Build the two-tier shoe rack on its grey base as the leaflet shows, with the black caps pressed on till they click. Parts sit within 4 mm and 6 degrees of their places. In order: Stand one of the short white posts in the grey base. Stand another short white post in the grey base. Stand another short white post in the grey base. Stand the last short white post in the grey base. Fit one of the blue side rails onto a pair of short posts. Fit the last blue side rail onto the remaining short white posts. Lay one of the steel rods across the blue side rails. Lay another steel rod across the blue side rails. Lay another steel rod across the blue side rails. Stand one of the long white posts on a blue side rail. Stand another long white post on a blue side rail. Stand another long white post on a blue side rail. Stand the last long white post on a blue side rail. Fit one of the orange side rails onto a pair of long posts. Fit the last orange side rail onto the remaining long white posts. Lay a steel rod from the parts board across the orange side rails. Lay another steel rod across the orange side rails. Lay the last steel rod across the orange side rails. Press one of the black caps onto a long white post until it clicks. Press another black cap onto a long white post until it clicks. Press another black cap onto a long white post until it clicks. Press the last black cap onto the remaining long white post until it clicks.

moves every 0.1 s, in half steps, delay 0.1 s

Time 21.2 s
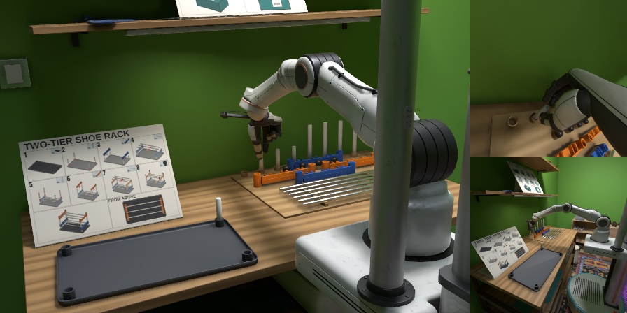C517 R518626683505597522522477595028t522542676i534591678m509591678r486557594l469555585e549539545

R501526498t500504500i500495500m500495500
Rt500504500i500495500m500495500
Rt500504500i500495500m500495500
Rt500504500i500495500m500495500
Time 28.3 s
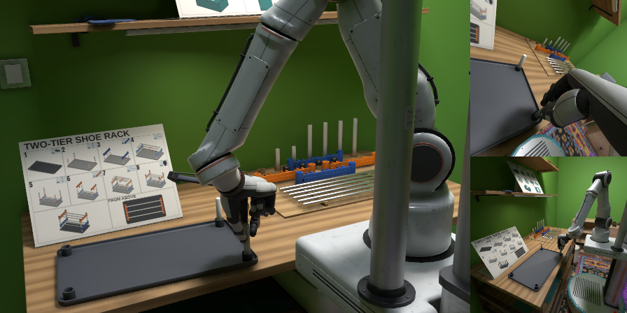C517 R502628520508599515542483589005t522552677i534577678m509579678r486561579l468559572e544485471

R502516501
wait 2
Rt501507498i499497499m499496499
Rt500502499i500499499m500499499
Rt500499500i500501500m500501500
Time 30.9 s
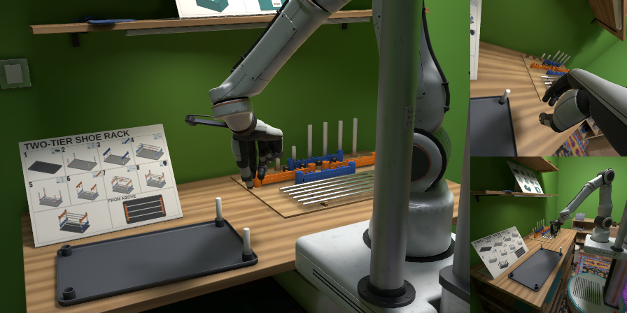C517 R508604555507599515536484592029t521541677i533592678m509592678r486557594l470556585e565478474

R526508613506494500500
R527508611506494500500
R527508611506494500500
R525510610504494499500
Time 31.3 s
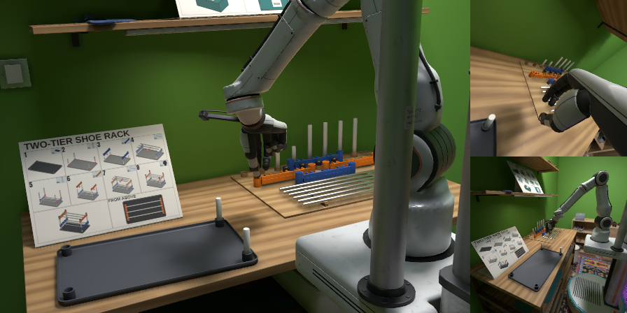C517 R513606579506598516532483593029t521541677i533592678m509592678r486557594l470556585e562480482

R525510610504494499500
R527508611506494502500
R527508611506494502500
R527508609504494499500
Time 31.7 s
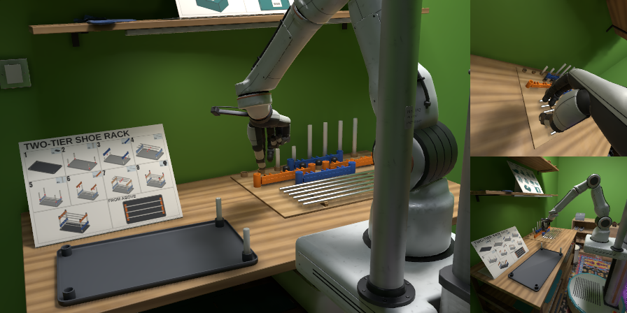C517 R517607600505598517528482594029t521541677i533592678m509592678r486557594l470556585e558484494

R525508608504494499500
R525508608506494500500
R525508608506494500500
R527508611506494502500
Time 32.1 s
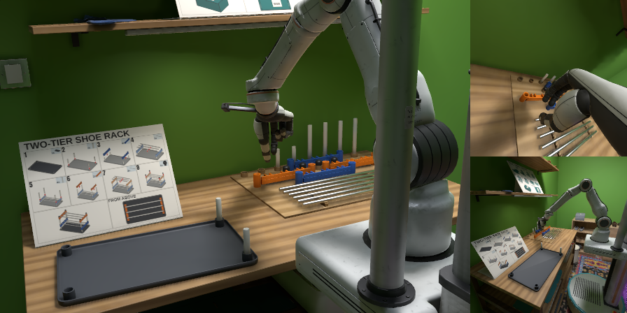C517 R523609626505598518522481596029t521541677i533592678m509592678r486557594l470556585e557490507

R526508613504494501500
R527510609504492501500
R525508608506492500500
R525508608506494500500
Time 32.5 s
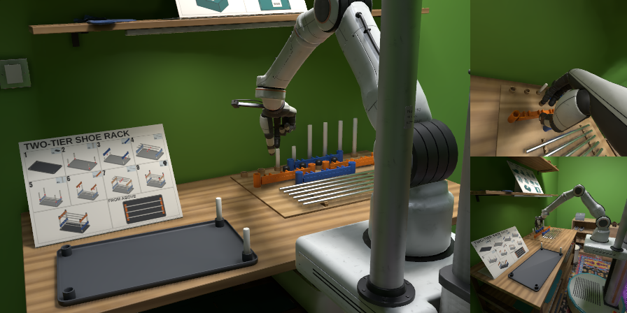C517 R527611650504598519517481597029t521541677i533592678m509592678r486557594l470556585e557500521

R524508612504494501500
R525508610504494501500
R525510608506494500500
R523512601506494500500
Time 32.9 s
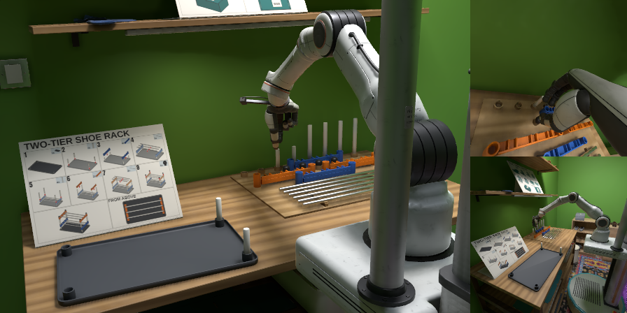C517 R531612671503598520513480597029t521541677i533592678m509592678r486557594l470556585e559514535

R517524574
R513534548506498502500
R506528523
hold
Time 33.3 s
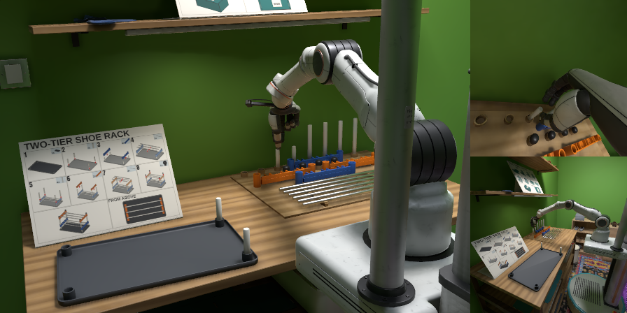C517 R535618688503598521510479597029t521541677i533592678m509592678r486557594l470556585e560531546

hold
hold
hold
hold
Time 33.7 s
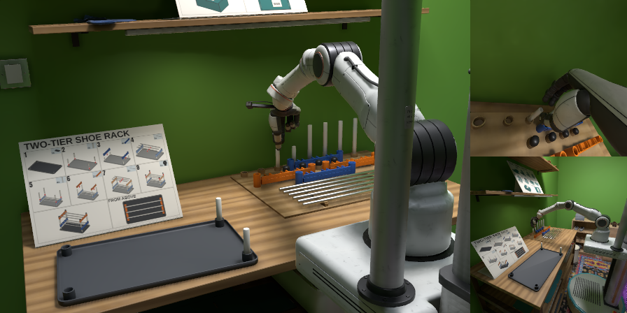C517 R535618689502597523510477597029t521541677i533592678m509592678r486557594l470556585e560532546

hold
R499502498
hold
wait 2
R499514502500498500500
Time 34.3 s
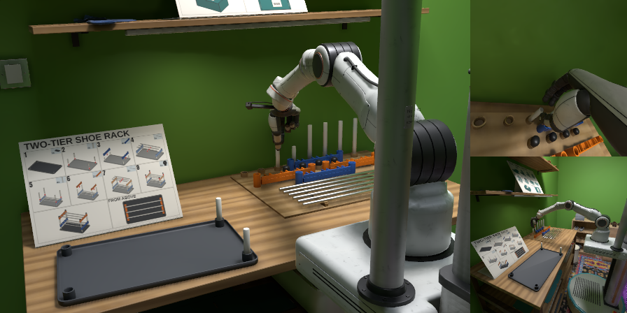C517 R535619689502597523510477597029t521541677i533592678m509592678r486557594l470556585e560533546

R496530505
R499542504
R499538502t500503500i500497500m500496500
R501536498t500505500i500495500m500494500
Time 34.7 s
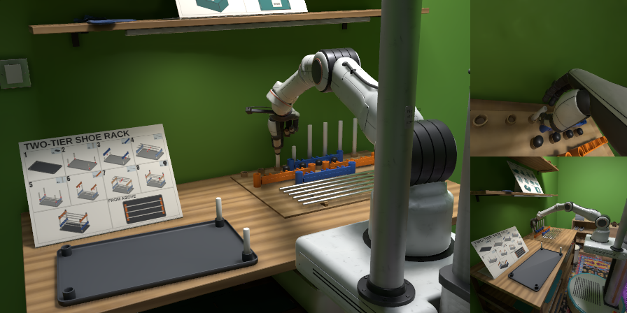C517 R534623690502597522509478597029t521541677i533592678m509592678r486557594l470556585e560537548

R501530498i500495500m500494500
R501518498t500504500i500495500m500494500
Rt500504500i500495500m500494500
Rt500504500i500495500m500494500
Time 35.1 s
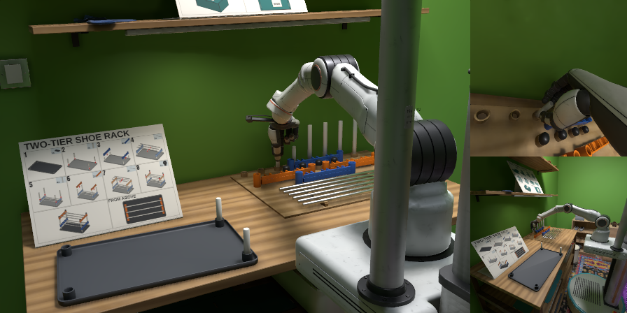C517 R534630690502597522509478597018t522546677i533586678m509585678r486557594l470556585e560540549

Rt500504500i500494500m500494500
Rt500504500i500494500m500494500
Rt499499500i500494500m500499499
Rt500503499i500499499m500498498l500500499
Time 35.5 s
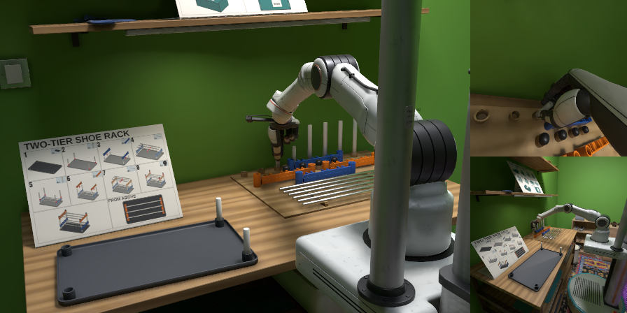C517 R534630690502597523509477597008t522550677i534580679m509578679r486557594l470556585e560540549

R501500498t500508498i499498499m499497498r500501497l500500497
R501484498t501511497i499498498m499495498r500500496l501500496
R501468498t501508498m500496499r500500496l501501496
R501460498t500508498i499496499m500495499r500500496l501501496
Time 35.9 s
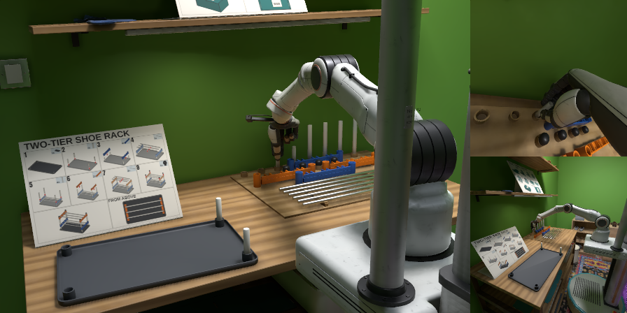C517 R534629690502597522509478597006t522551677i534579678m509577678r486557591l470556582e560540549

R501468496i499496499r500500496l501501496
R501482496r500501496
Rr500501496l500501497
Rt500509498m500496498r500501496l500501497
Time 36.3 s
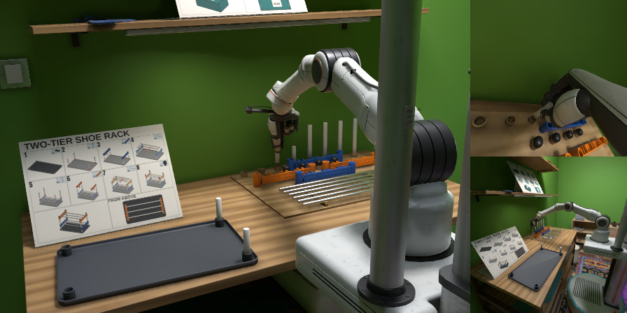C517 R534622690502597523509477597006t522550677i533579678m509577679r486557586l470557578e560536547

Rt500509497r499501496l500501497
R499496496t500510497r499501497l500501497
R495474490i499496499r499501497
R486452477500498500500r500502498l500501498
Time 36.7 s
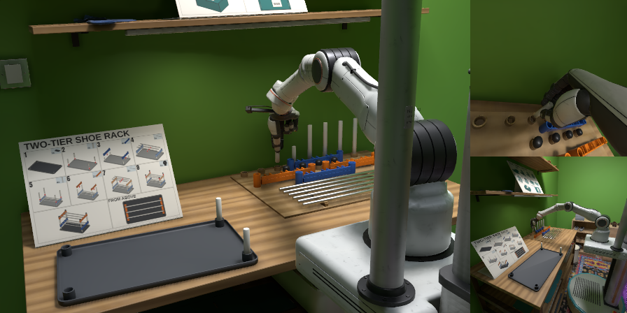C517 R534622690502597523509477597006t522551677i533579678m509577678r486558582l470558574e560536547

R470456449498496499500t500510497i499495498
R453476421498494499500t500511497r500502499
R443494407499494498500
R443500407499494498500
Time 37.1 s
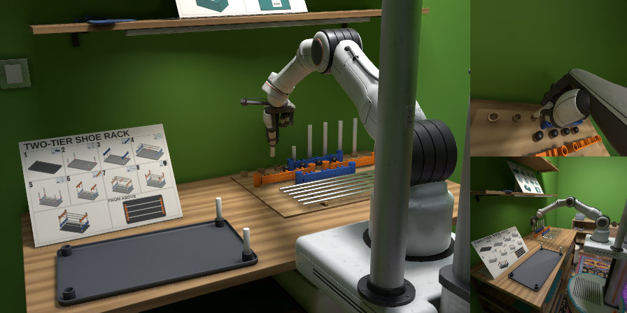C517 R528614680501597523507477597006t522551677i533579678m509577678r486560580l469559572e558522540

R441506406498492499500
R441506405498492499500
R441506405496492499500
R441506406496492499500
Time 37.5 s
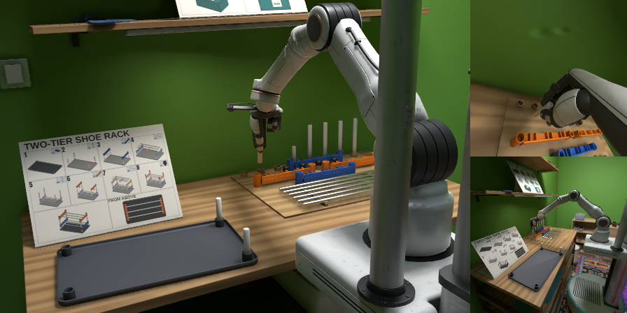C517 R515614660501597523501477597005t522551677i534579678m509577678r486561579l469559572e554509529

R440506408498494501500
R440506408498494501500
R438506408496492499500
R438506410496492499500
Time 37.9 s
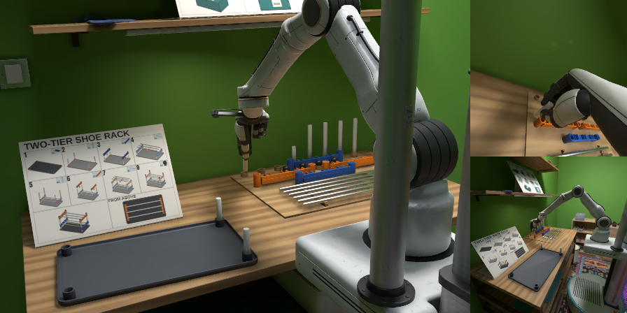C517 R502614640500597523496477597005t522551677i534579678m509577678r486561579l469559572e551501519

R435506411496492499500
R435506413498492499500
R435506413498492499500
R435506413498492499500
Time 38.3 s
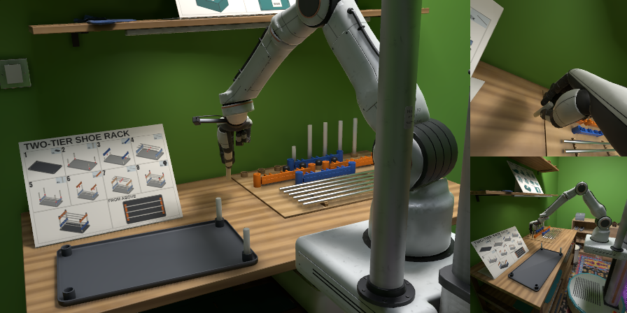C517 R488614621499598522490478597005t522551677i534579678m509577678r486561579l469559572e547496510

R432506416496492499500
R430506416496492501500
R427504417498490501500
R429504419498492499500
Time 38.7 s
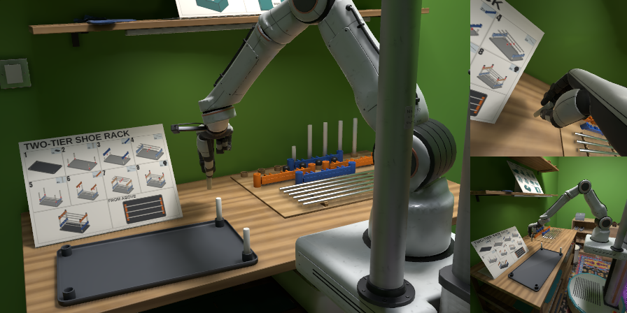C517 R473615603498598521484479596005t522551677i534579678m509577678r486561579l469559572e542494503

R426506421498492499500
R425504423498492499500
R423504424498490499500
R420502425498490501500
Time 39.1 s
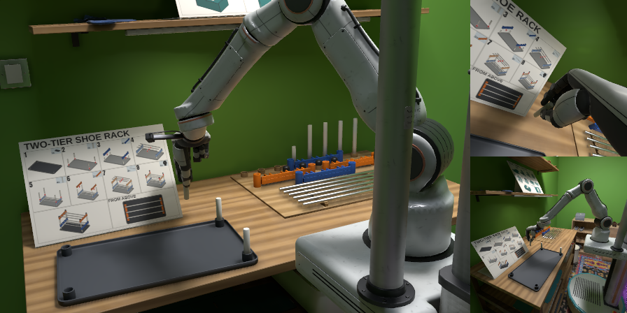C517 R459616588498598521479479595005t522551677i534579678m509577678r486561579l469559572e536494496

R419504429498490501500
R418504433498490499500
R415502436498492499500
R412502439498492501500
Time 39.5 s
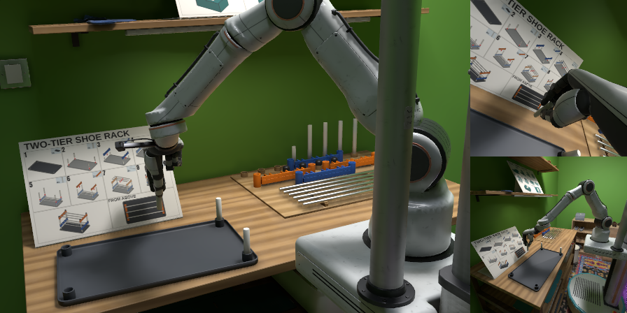C517 R439616570497598520471480594005t522551677i534579678m509577678r486561579l469559572e529497491

R409502441498490501500
R409502443498490501500
R410502445499490502500
R408502445499490502500
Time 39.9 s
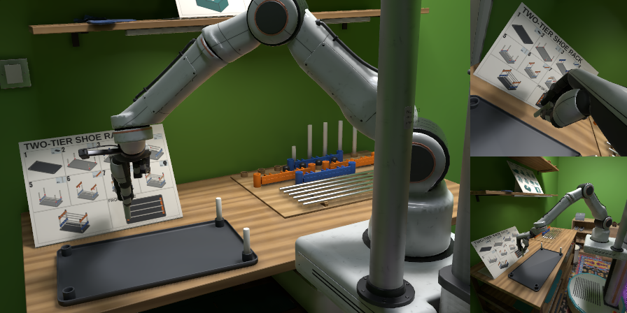C517 R419617557496598518466481592005t522551677i534579678m509577678r486561579l469559572e520504488

R410502445500490500500
R410500445500490500500
R411504443499490502500
R418510448499492502500
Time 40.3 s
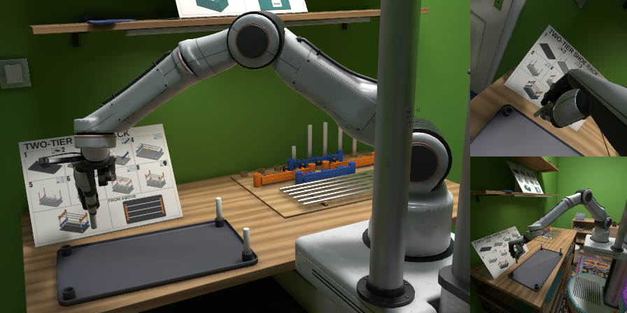C517 R399617545496598518459482589005t522551677i534579678m509577678r486561579l469559572e510514484

R442524463499494502500
R467534479
R490526493499498504500
hold
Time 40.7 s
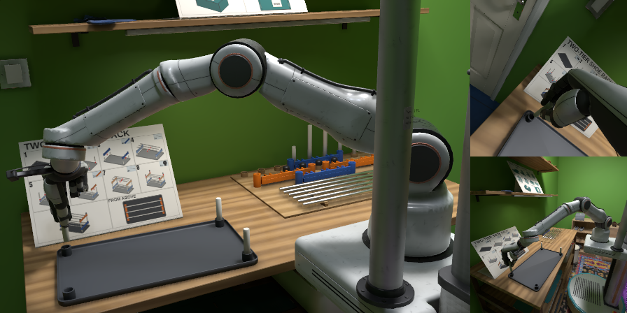C517 R385622536496598517455483588005t522551677i534579678m509577678r486561579l469559572e502526481

R504496501
hold
hold
R502502499500500500500
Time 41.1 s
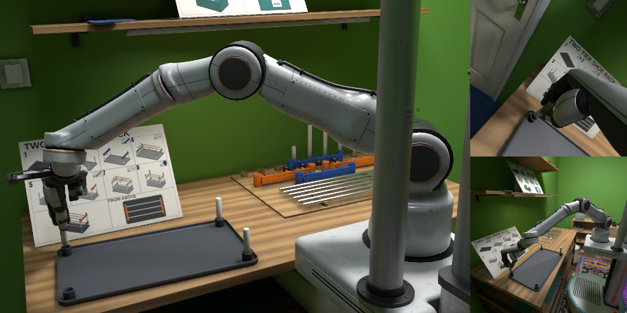C517 R385623536495598517455482587005t522551677i534579678m509577678r486561579l469559572e502526481

R502508499501500498500
R501522498
R502532499
R502534499
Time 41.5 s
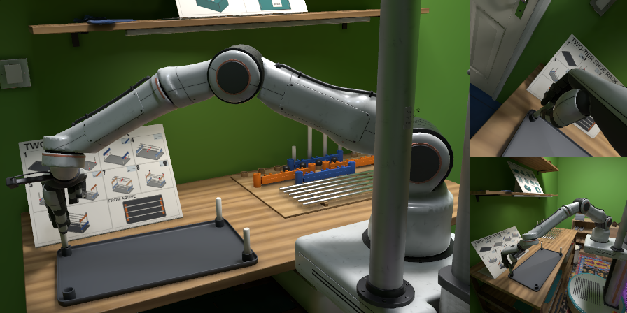C517 R384626536496598517455483587005t522551677i534579678m509577678r486561579l469559572e501528481

R502526499
R502514499
hold
hold
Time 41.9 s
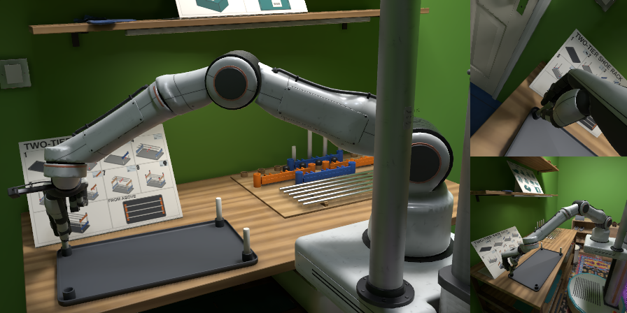C517 R384631536495598517455483587005t522551677i534579678m509577678r486561579l469559572e500530481

Rt499505499i500498500m500498499
Rt499500500i500499500m500499500
Rt500499500i500501500m500501500
Rt500498500i500502500m500502500
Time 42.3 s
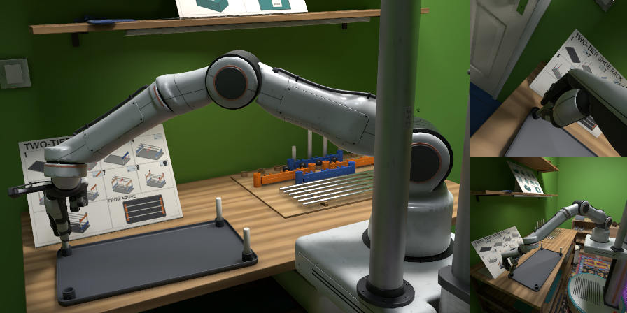C517 R384630536495598517455483587007t522550677i534579678m509577679r486561579l469559572e500530481

Rt500498500i500503500m500503500
Rt500497500i500503500m500503500
Rt500494500i500507500m500510500r500500504l501498505
Rt500497500r500498505l500498505
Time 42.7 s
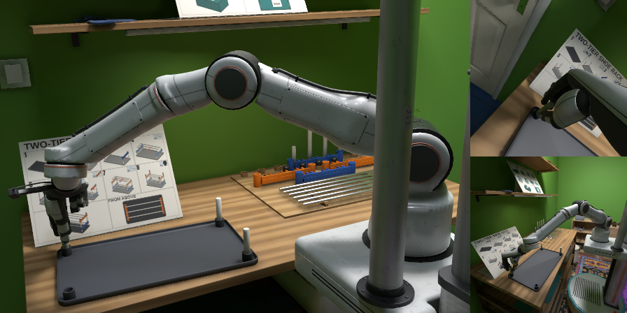C517 R385631536495598517455483587013t522547677i534583678m509581679r486561579l469559572e500530481

Rr500497510l501497508
Rm500501500
Rm500500499r500500505l500500504
Rr500500503l500500502
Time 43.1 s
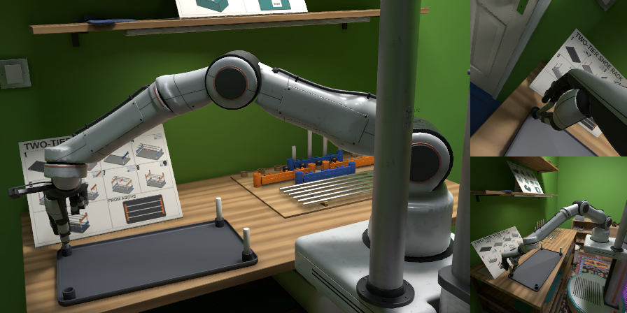C517 R384631536495598517455483587023t522544677i534588678m509589679r486557589l470556580e500530481

R508486502r500500503l500500502
R515458507l501500502
R536446519500504500500t500497499i500504499m500503500r500500502l501500502
R567458535500508500500
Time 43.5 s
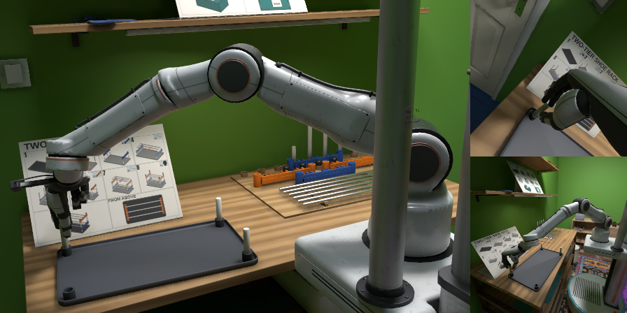C517 R386627537495598517455482587023t522544677i534588678m509589678r486558593l469556583e501527481

R590478549500510500500i500503500
R598488555502510501500t500499500
R596494555502510501500
R596496555502510499500
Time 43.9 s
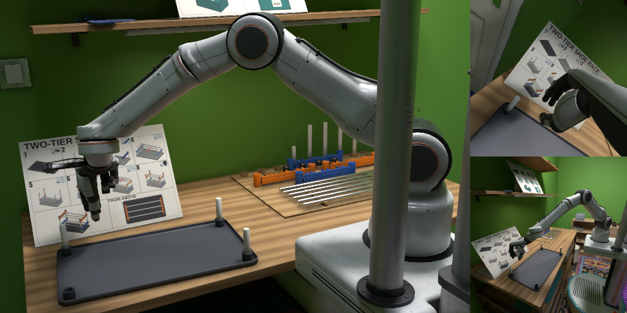C517 R405620548495598518461481590029t522541676i534592678m509591678r486558594l470556584e511513484

R598496557502512499500
R597496559501512498500
R595496559501510498500
R594496560502510499500
